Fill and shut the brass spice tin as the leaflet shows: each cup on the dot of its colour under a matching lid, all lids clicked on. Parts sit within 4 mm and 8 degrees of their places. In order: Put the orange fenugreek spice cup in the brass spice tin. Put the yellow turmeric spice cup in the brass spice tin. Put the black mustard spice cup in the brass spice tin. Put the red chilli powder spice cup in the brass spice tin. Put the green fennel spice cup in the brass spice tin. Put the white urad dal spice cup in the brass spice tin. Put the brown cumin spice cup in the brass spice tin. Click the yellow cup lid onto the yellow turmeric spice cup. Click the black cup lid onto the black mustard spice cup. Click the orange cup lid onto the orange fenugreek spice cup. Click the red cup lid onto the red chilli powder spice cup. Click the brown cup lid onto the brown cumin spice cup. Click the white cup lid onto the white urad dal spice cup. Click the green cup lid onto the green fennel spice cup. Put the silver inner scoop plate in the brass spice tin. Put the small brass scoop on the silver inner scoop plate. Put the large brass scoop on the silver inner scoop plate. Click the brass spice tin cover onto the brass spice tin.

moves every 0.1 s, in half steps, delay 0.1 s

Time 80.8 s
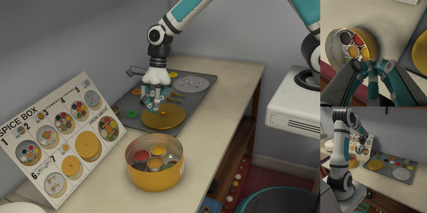C532 R484633459484594469587529541000t500490647i511496648m508508651r498502649l487496647e575513466

R493508393502474498500m495491495r500496498
R493506395502474498500t500497499i503502498m498495498r497501500l495500499
R494506401502476500500t500500499i500503501m497495499r496501501l498501500
R495506411502478500500i499503501l498501499
R497502435500484500500t500500499i500502499r497502501l498501500
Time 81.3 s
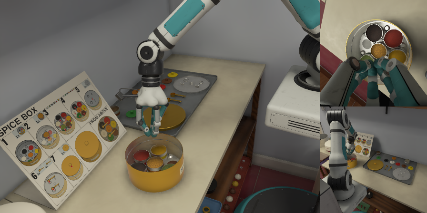C532 R481635430493595468575526561002t500487646i513496649m508508652r497500648l483496647e570516456

R500502462500492500500i498503499l499500499
R502498484500496502500
hold
Rt500500499i498503500l501500500
Rt500501500l502500500
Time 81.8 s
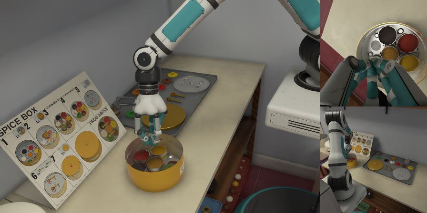C532 R481636423495595468571526566003t500486646i512496649m507508652r497499648l481496647e568518452

Rt500501500r498502501l503500500
Rt500495500l504500499
R504498502l504500499
Rt500496500l504501499
R504498502t500497500l504501499
Rt500497500l504501499
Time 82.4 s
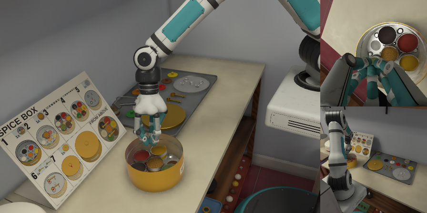C532 R481636423495595468571526566006t500481646i512496650m507508652r498497647l484495647e568518452

Rt500498500r497504502l505501499
Rt500498500
Rl506502499
Rl507502499
Rt500499500
Rl509502498
Rl511503500
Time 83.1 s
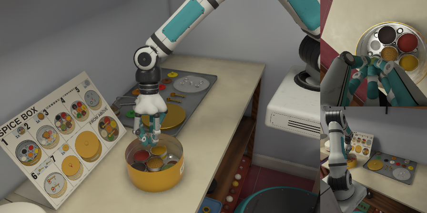C532 R481636423494595468571526566008t500477646i513496650m507508652r499497647l486496649e568518452

Rt500501500i497503497m497493496r497502501l511503498
Rt500505498i493504493m493488493r501497498l513504491
Rt500508497i488506491m490484490r503494496l517505487
hold
Rt500502499i492504496m496490495r497503502l509502494
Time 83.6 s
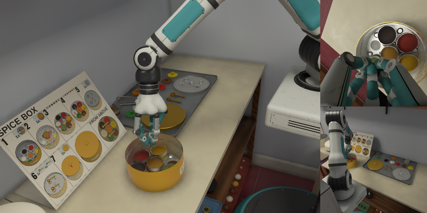C532 R481636423494595468571526566008t500480645i512497648m502505649r503491642l492499647e568518452

Rt500501500i495503498m499494497r495507505l504500497
hold
Rt500501500
Ri495502497
Rt500501499
hold
Rl506500497
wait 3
Rt500502500
hold
hold
Rt500502499
hold
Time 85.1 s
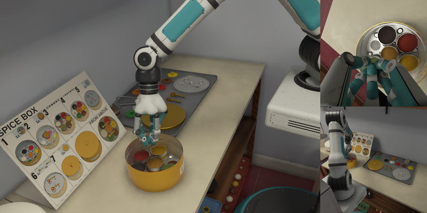C532 R481636423494595468571526566008t500479646i513498648m502506649r503491643l490499647e568518452

hold
hold
Rm498492497
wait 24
Rm498493496
hold
hold
hold
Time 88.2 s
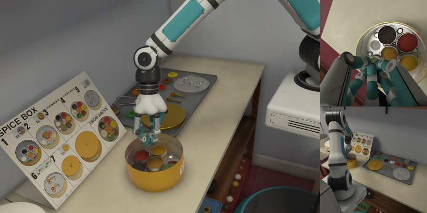C532 R481636423495595468571526566008t500479646i513498648m502506649r503491643l490499647e568518452

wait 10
R503498512498504500500i496501497m498494497r495508504l505499497
R503500528498508500500t500502500i503499499m503500499r491514506l500497499
R506502555498512500500i511497499m508507498r489516503l494495499
R508504577498516502500t500502501i513496499m512512500r484523505l492495500
R508504593498522502500i509496500m508508498r483523506
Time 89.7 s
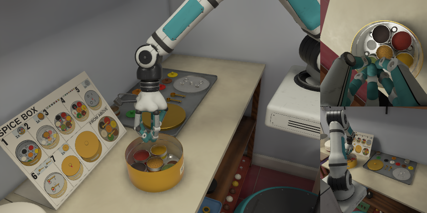C532 R481636430493594467574527561008t500480646i516498647m504508649r501494643l487499647e568517455

R508506599498524502500i503498500r489515503
R509506604498524502500i499499500
R509506606498524502500i497500500
R509506606498524502500r501501500
R509506604498526502500i497500500
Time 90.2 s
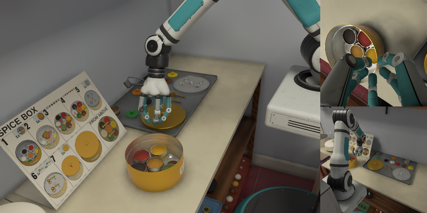C532 R483638457484593467585530543023t500481647i523494647m512516647r487515646l482495647e571516466

R509506604498526502500
R509506604498524502500
R509506604498524502500i499500500r501500500
R509508604498524502500i499500500
R509506604500526502500
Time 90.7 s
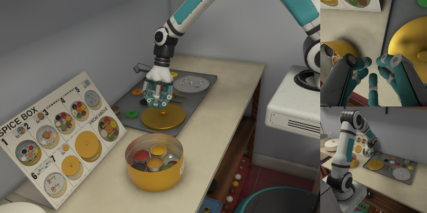C532 R484641486475592469593532520023t500481647i520494647m512516647r488516647l482495647e572517477

R509506604500526502500i499500500
R509506604500524502500i499500500
R507506603500524502500
R507506603500524504500
R509506604498526504500
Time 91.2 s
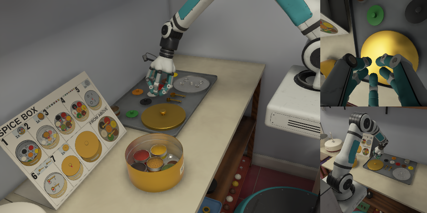C532 R485643515467591475594533498023t500481647i519494647m512516647r488516647l482495647e573521489

R509506604498526504500
R509506604500524504500
R509506604500524502500
R507506603500526502500
R507506601502526504500
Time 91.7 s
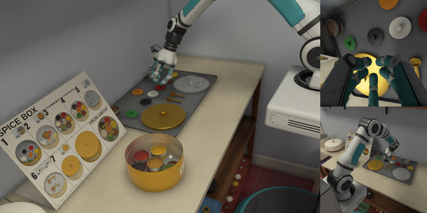C532 R487645541460589481591536477023t500481647i519494647m512516647r488516647l482495647e573528501

R509506602502524504500
R509506602500524504500
R507508603500526504500
R507506603502526504500
R508506599502524504500
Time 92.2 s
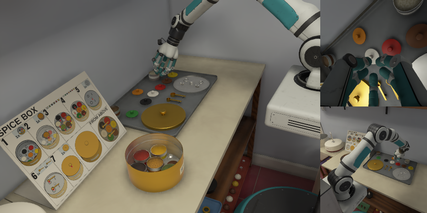C532 R488648573453588491580538454023t500481647i519494647m512516647r488516647l482495647e574538513

R508506593502522504500
R507504583502520502500
R504502559502516502500
R503500532502510502500
R501498512
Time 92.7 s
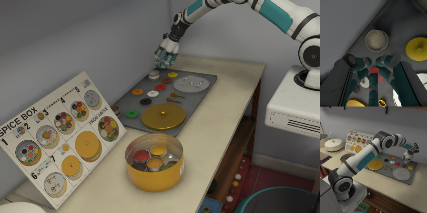C532 R490649597450587501569540440023t500481647i519494647m512516647r488516647l482495647e575550522

R502498502
hold
hold
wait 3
R500498496
hold
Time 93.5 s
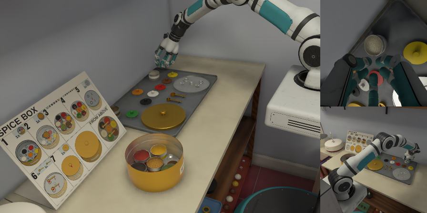C532 R490650599450587502568541439023t500481647i519494647m512516647r488516647l482495647e575551523

hold
hold
R497506506
R493520513
R488538523
R485548529
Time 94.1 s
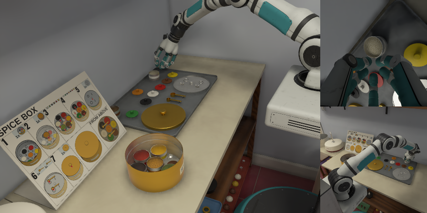C532 R489652600450587502568541439023t500481647i519494647m512516647r488516647l482495647e574554524

R490546521
R495536510
R500524502
R502518498
hold
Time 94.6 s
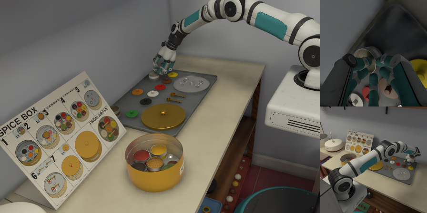C532 R486663605450587502568540439023t500481647i519494647m512516647r488516647l482495647e571567528

hold
hold
R500498498t500503500i498500500m498498500r501499500l502500500
Rt500506500i495501500m496495500r503496500l505501500
hold
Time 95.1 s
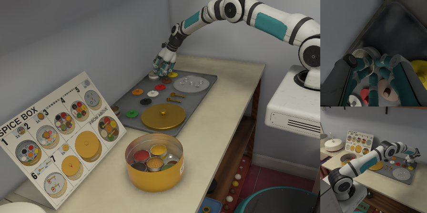C532 R486665605450587502568541439021t500482647i518494647m511515647r489515647l482494647e571567528

Rt500506500i494502500m496495500r503496500l506502500
Rt500506499i499500499m496494499r500500499l506502499
Rt500507499m496495499l506503499
Rt500507499m496494500l507503499
Rt500507499m497496502l507503499
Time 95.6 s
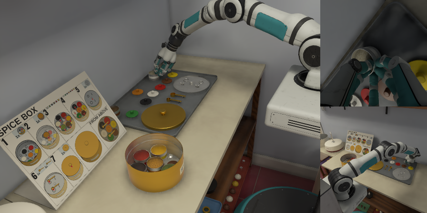C532 R486664605450586502568541439010t500489648i517496647m506508647r490514647l487495648e571567528

Rt500507499m499499499l509503501
R502504498t500505497i496501498m496495496r502498499l509503498
Rt500508495i492502496m493490492r504494497l511504492
Rt500509494i491502496m493490493r505493496l510503490
hold
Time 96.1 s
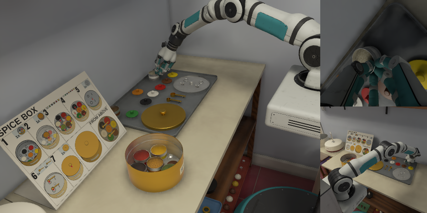C532 R486663605450586502568541439006t500490648i516496647m505506647r490513646l490497650e571567528

R500504498
R500502498i491502496l511504493
Rt500509495i490502495m494492494r505494497l512504493
R500500498t500510494i489502494m493491493r505493496l513504492
hold
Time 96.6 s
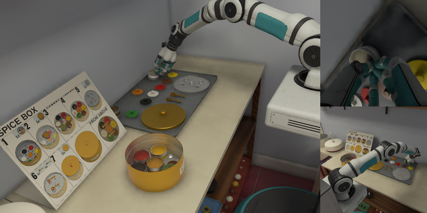C532 R486664605450587502568541439003t500491648i515497646m504505646r492512645l490497648e571567528

hold
R502492498
R502480498
R502456498
R502434496
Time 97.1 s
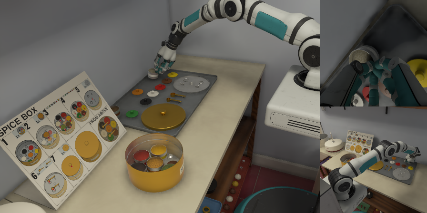C532 R486661605450587502568541439003t500491647i514497646m504505646r492512645l490497647e572566528

R501418490500498500500
R500416478500496500500
R499432450498490498500
R498452421498482496500
R498470403500478496500
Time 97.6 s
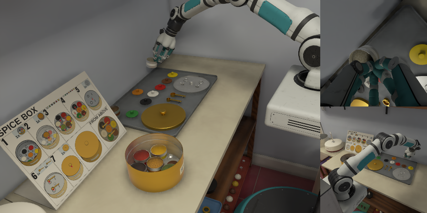C532 R486643599450587500570540441003t500491647i514497646m504505646r492511645l490497647e574551522

R499482395500476498500
R497486391500474498500
R497486393500474496500
R497486393498474496500
R499486391498474496500
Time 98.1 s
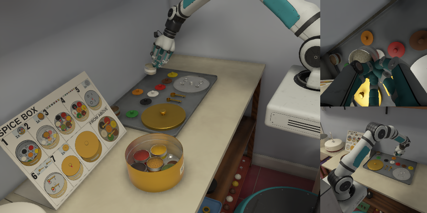C532 R485638568455589489584538461003t500491647i514497646m504505646r492511645l490497647e574534510

R499486391500474496500
R497486393500476498500
R497486393500476498500
R499486393500474496500
R499486393500474496500
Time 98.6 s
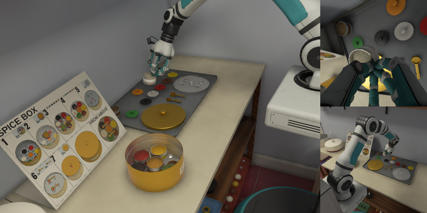C532 R484634538461590480592536482003t500491647i514497646m504505646r492511645l490497647e575524497

R497486393500474498500
R497488393500474498500
R499490393500476496500
R499490393500476496500
R499492391502476498500
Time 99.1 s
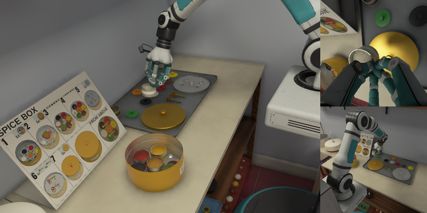C532 R483632507470591473594533505003t500491647i514497646m504505646r492511645l490497647e576517484

R499496391502474498500
R497496393500474498500
R497498395500476498500
R497500393502476498500
R499502393502474500500
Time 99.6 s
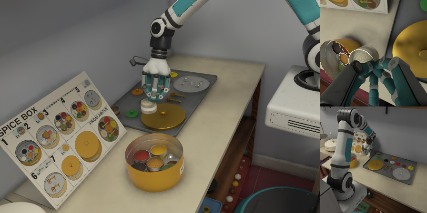C532 R482631477479593469591530528003t500491647i514497646m504505646r492511645l490497647e575514473

R499504393500474500500
R497506393500476498500
R497506393502476498500
R497506393502476500500
R497506395502476500500
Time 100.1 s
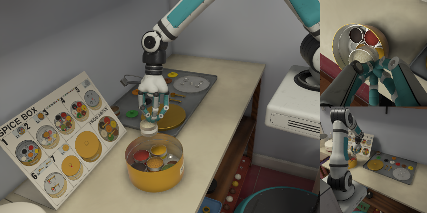C532 R482634447488594468582528550003t500491647i514497646m504505646r492511645l490497647e572515462

R498506401502476500500
R499506411502480500500
R501502436500486500500
R502500462500490500500
R502498484
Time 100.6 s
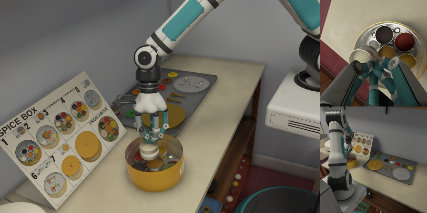C532 R481636424494595468572526565003t500491647i514497646m504505646r492511645l490497647e568518453

hold
hold
R502496502498500500500
hold
R502498500
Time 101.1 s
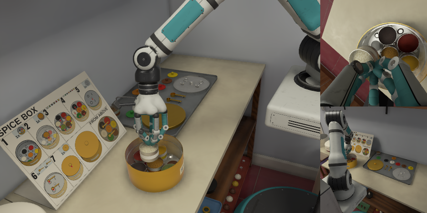C532 R481636423495595468571526566003t500491647i514497646m504505646r492511645l490497647e568518452

hold
hold
R504498502
hold
R504496502
hold
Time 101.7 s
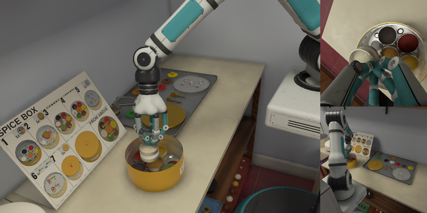C532 R481636423495594468571526566003t500491647i514497646m504505646r492511645l490497647e568518452

hold
hold
R504508500
R504520498500500498500
R502538496
R501552494500500498500
